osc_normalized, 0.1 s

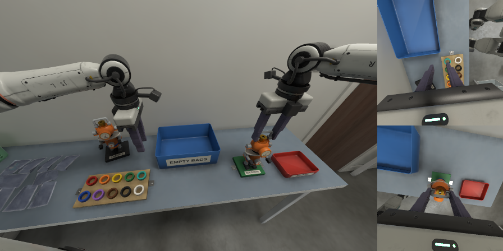R 534 -176 201, 0 1 -100, 34 -94 -1, 60. L 419 259 178, 0 0 -100, -94 -34 0, 40. Base. Head 13 40. Camera 153 19 529, 75 17 -64, 23 -97 0

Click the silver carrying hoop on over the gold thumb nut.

[0.000, 0.000, -0.020, 0.000, 0.000, 0.000, 0.25, 0.000, 0.000, 0.000, 0.000, 0.000, 0.000, 0.37, 0.000, 0.000, 0.000, 0.000, 0.000]
